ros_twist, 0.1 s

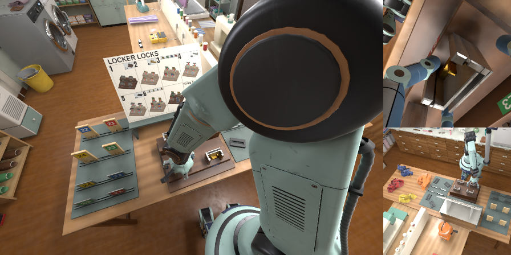R 246 215 83, 3 0 -100, 97 24 3, 91, tips 0 -19 150, 62 35 147, -61 36 147. Base. Camera 43 201 715, 55 -8 -83, -14 -99 0

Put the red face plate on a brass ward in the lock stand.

twist: {linear: {x: 0.010, y: 0.005, z: 0.141}, angular: {x: 0.00, y: 0.00, z: 0.00}}
gripper: {position: 0.092}
thumb: {thumb_x: 0.000, thumb_y: 0.000, thumb_z: 0.000}
index: {index_x: 0.009, index_y: 0.010, index_z: 0.001}
middle: {middle_x: 0.000, middle_y: 0.000, middle_z: 0.000}
cmd_vel: {linear: {x: 0.000, y: 0.000}, angular: {z: 0.00}}
